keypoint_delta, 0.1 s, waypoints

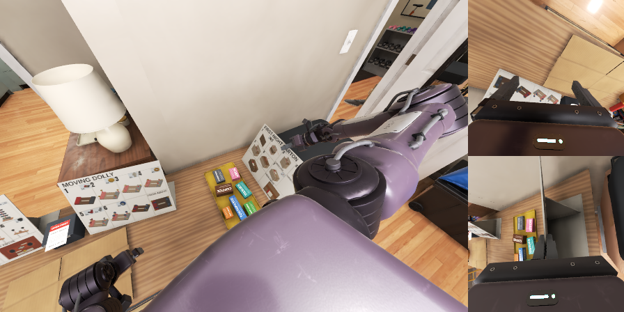R 267 611 566, -61 75 26, 78 49 39, 3. L -372 638 52, -25 94 24, -69 0 -72, 110. Base. Head -46 50. Camera 858, 0 77 64, 100 0 0

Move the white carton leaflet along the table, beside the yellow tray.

R499500500471483483534521515 L499500500501500500501500500 B500500500 E501501
